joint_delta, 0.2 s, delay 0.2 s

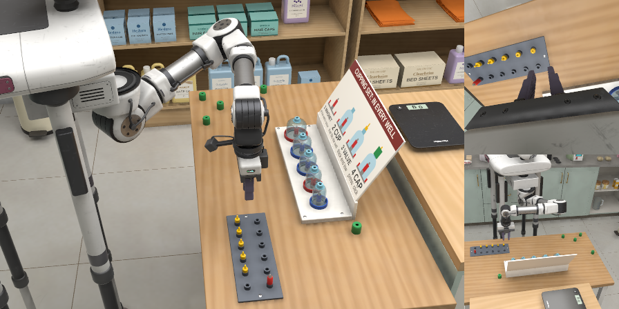R joints -25 107 79 130 71 87 86, 498 -245 102, 1 0 -100, 22 98 0, 25. Torso joints 539. Base. Camera 163 -1193 991, 24 76 -61, 95 -31 -2

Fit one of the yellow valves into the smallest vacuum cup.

R533492551545540454435500 T501
